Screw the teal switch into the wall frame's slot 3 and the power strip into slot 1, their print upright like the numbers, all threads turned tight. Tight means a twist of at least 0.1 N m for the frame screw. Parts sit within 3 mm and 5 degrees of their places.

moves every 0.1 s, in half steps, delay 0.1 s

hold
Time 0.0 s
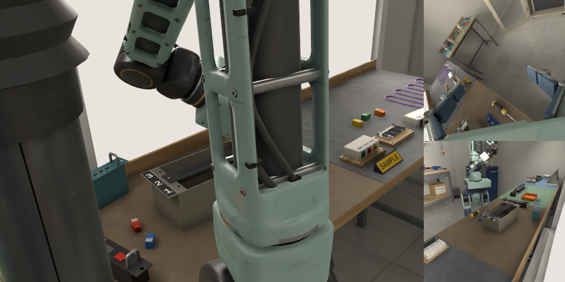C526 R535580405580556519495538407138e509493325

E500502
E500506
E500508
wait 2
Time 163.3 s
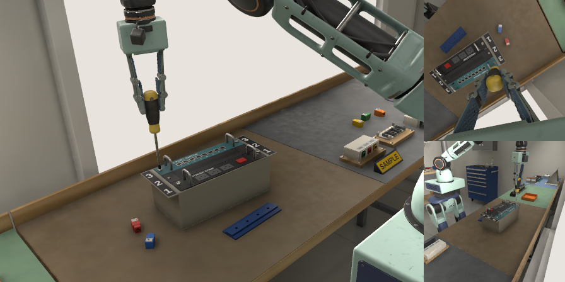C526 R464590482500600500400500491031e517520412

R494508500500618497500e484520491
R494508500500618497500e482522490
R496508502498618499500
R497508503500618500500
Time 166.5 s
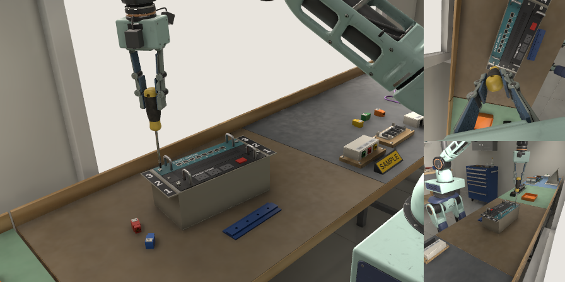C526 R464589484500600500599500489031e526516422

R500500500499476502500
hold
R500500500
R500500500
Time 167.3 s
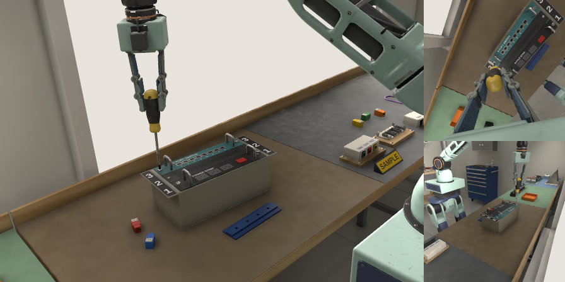C526 R464590484499600500598501479031e526516422

R504506498500614497500
R501506496500618497500
R501506496500618497500
R501506496500618497500
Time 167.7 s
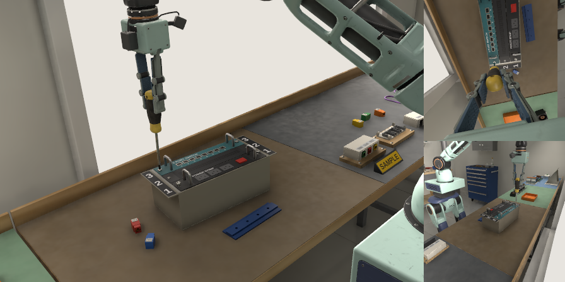C526 R465590484499600500547500412031e523516418

R501506496498618499500
R500508494498616499500e483510483
R498508496500618497500e479514482
R497508495498618496500e481514486
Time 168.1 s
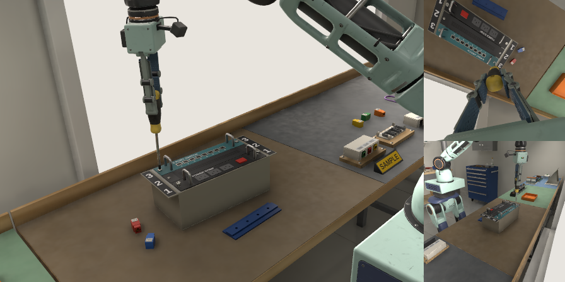C526 R465590483499600500462500407031e521517414

R495508496500616497500e484514488
R497508497498618499500e484516488
R496508499498620499500
R494508498498618499500
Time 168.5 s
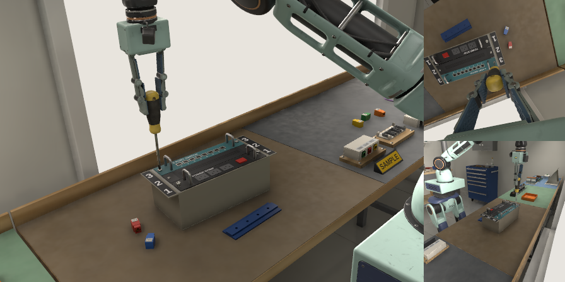C526 R464590482499600500405499470031e518519412

R493508499500618497500
R494508500500618497500
R496508502498616499500
R497508503498616499500e485520495
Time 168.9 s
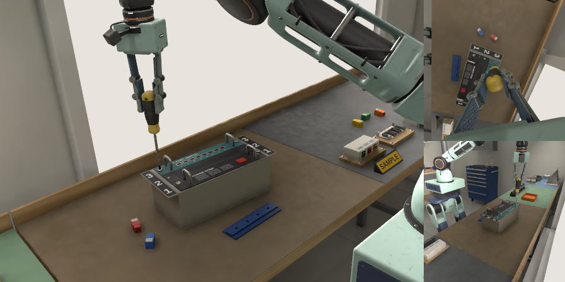C526 R463590483499600500422500563031e515522412

R497508503498618499500e483522496
R497508503500618497500
R497510503500618497500
R499508504500610497500
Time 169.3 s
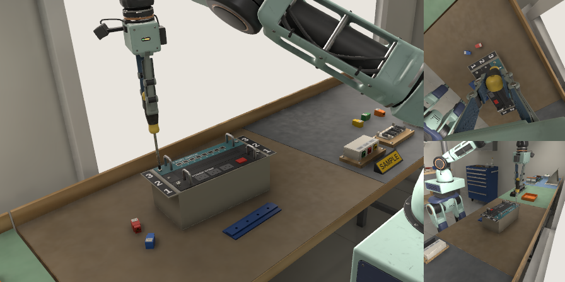C526 R463590484499600500498500600031e513526411

R500500503498568499500
R502494501500518500500
R500492497500458500500
R498494496500408500500
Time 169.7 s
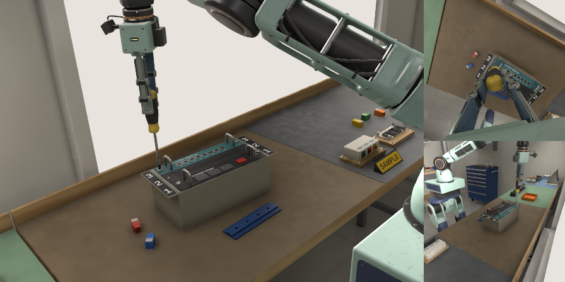C526 R462589483500600500494500600031e513526411

R500498497500388500500e506492500
R501500496502386501500
R502498494500384503500
R504498495500384500500
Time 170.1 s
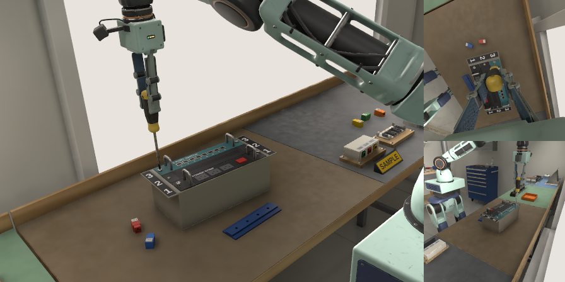C526 R463589483500600500420500560031e515523411

R506500500500382500500
R504500498499384502500e509490502
R504498498499386502500
R503498500500384500500
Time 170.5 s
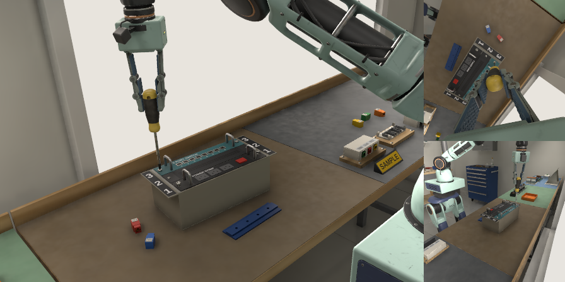C526 R464589482500600499403500477031e517520412

R504498501502382501500
R504498501502384501500
R505500504500386500500
R502500504500384500500e511496512
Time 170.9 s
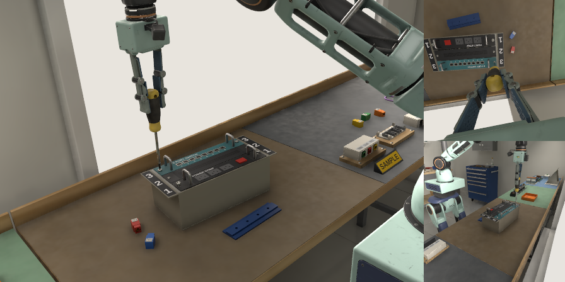C526 R464589483500600500447500415031e520517415

R502500504499384502500
R500498503499384502500
R500498506502382501500
R500500506502384501500
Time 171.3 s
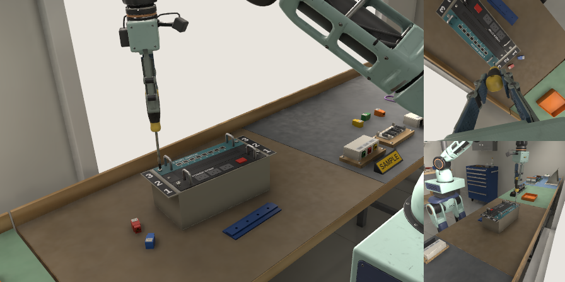C526 R465589484500600500542500409031e523516418

R499498504500384503500e508498512
R497498503499384502500
R496500502500384500500
R496500502502392501500
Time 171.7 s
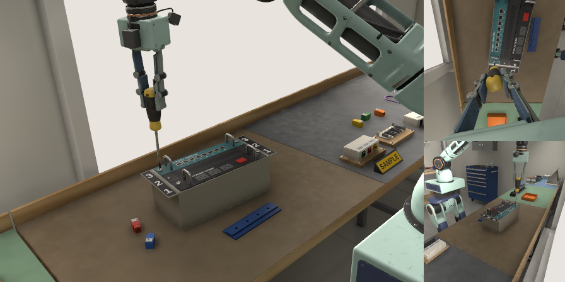C526 R464589484500600500596500473031e525516421

R499500502500432503500
hold
R500500500500496500500
hold
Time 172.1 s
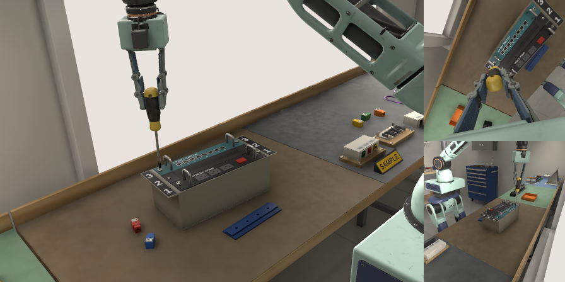C526 R464589485500600500600500493031e526516422

hold
R500508500
R500514500500508500500
R501512498500548500500
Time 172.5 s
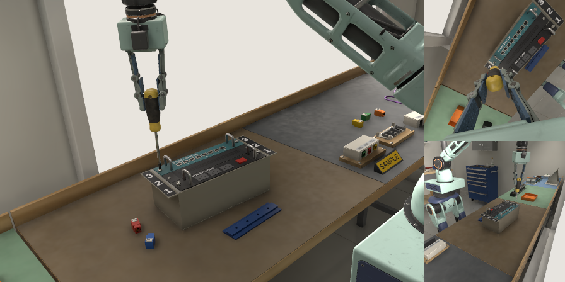C526 R464591485499600500600501491031e526516422

R504506498500592497500
R503506497500612497500e484504481
R503508497500616497500
R502508494500616497500
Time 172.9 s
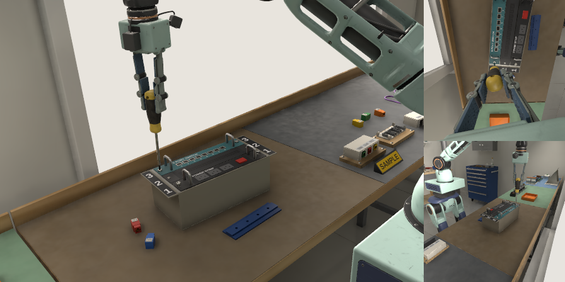C526 R465591484499600500557501418031e524516419

R501508496500616497500
R501508496498616499500
R500508494498618499500e483508483
R498508496498618499500e480514483
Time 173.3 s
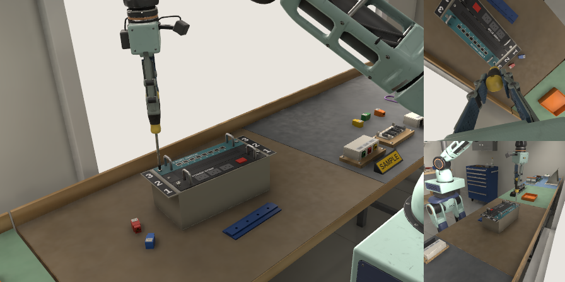C526 R465590483499600500485500401031e521516415

R497508495498616496500e481516486
R495508496500616497500e484514488
R495508496498616499500e484514488
R496508499498618499500
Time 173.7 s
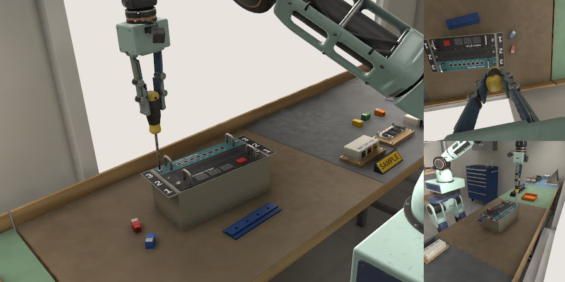C526 R464590482499600500410500457031e518519412

R496508499498612499500
R496508499498596499500
R496508499498580499500
R497508500498572499500
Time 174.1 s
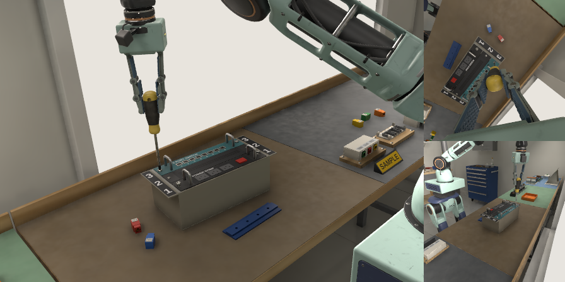C526 R463590482500600500402500518031e516521412

R497508500498570499500
R497508500498570499500
R497508500498570499500e488516495
R499508502498570499500
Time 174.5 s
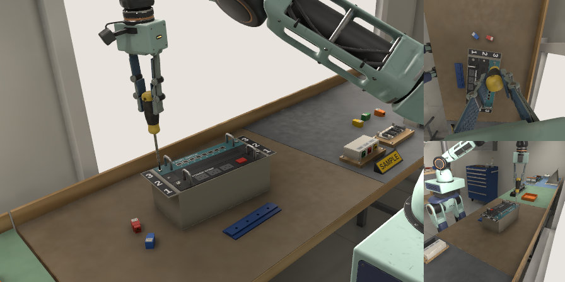C526 R463590483499600500423500564031e514523411

R497508503498570499500
R499508502500570497500
R499508502501570498500
R499508502500570500500
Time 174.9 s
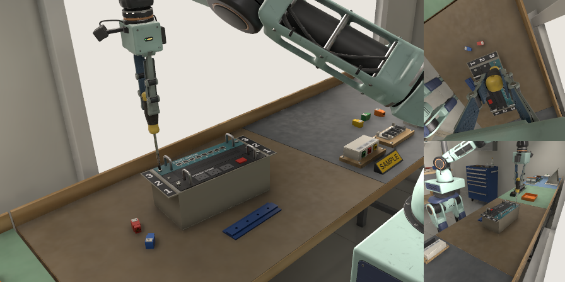C526 R462590483500600500466500594031e513525411

R499508504498570499500
R499508504498570499500
R500508503498570499500e493514496
R502508501500570500500e488512495
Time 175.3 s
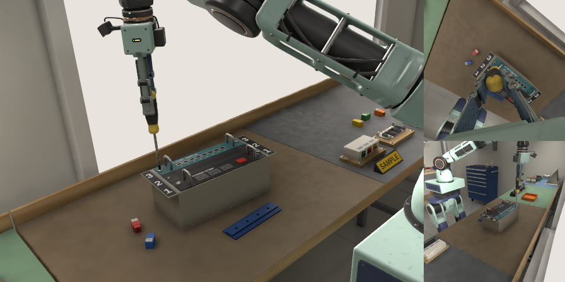C526 R463590484499600500517500599031e512527411

R500508503500570497500
R500508503500570497500
R503508503500566500500
R503508503500550500500
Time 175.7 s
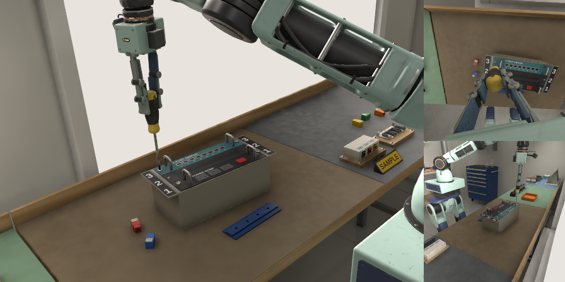C526 R463590484499600500562501578031e511528411

R500508500500536497500
R500508500500528497500
R502510501500526497500e493514496
R505510504498526499500e480540493
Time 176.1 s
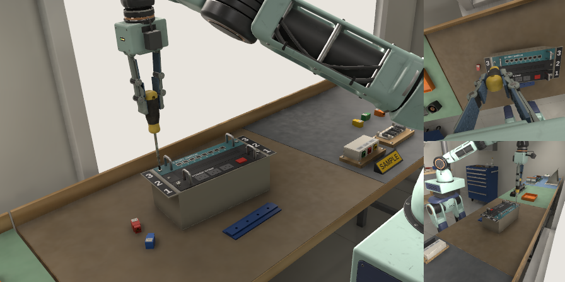C526 R463590484499600500579501561031e511529411

R502510501500520497500e472552489
Re481536491
hold
hold
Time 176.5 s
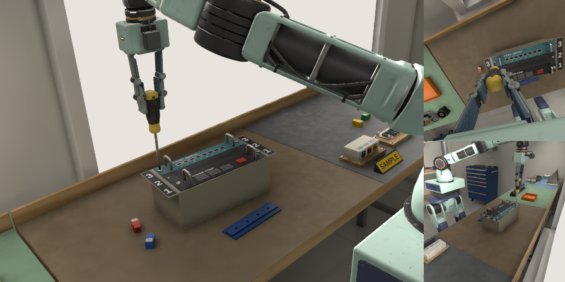C526 R463590484499600500584501554031e507536409

hold
R502500501
R500492500500492497500e499510504
R498490499500452500500e499508504
